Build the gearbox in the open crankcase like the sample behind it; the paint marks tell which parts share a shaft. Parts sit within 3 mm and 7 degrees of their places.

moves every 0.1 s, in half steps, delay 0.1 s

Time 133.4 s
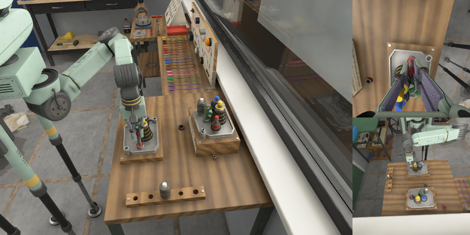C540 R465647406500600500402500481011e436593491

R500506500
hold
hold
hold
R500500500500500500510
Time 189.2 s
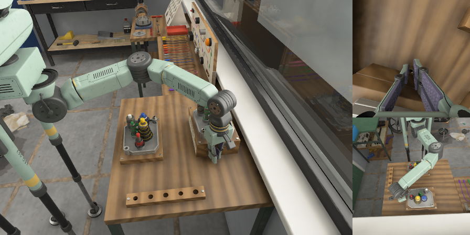C540 R537667394500600500409499459010e468603453

R448458466
R426464451
R413472445502500501500
R408478443
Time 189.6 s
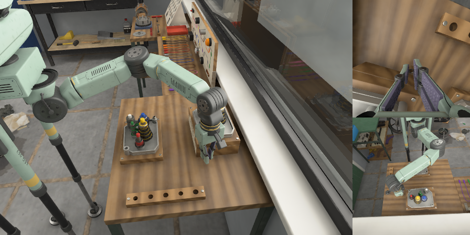C540 R525659386501600500409500459010e466596456

R402482444
R400484454
R393482469
R391484488
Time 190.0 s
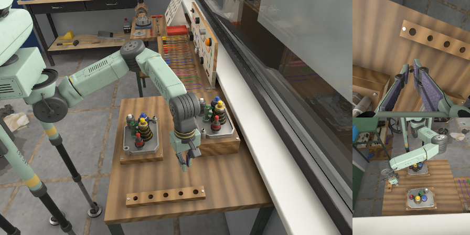C540 R503655376501600501409501459010e463590458

R392484508e479506543
R392482526e476518555
R401484546
R406484557
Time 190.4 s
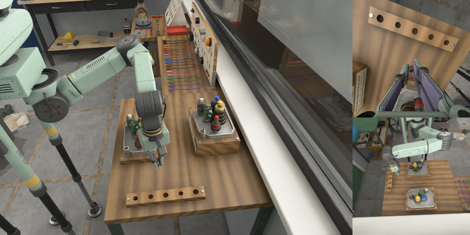C540 R480651379501600500409501460010e457591469

R412486564
R414488568
R426494558
R440500547
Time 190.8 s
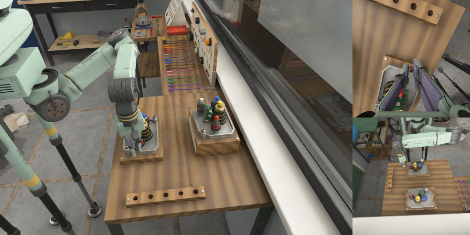C540 R461648393501600500409501459010e443590483

R461510530
R478514518
R492510507
hold
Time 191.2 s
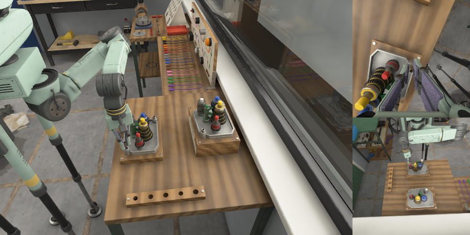C540 R453650399500600500409500459010e439591488

R500500500
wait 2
R500504500
R502508501
R502510501
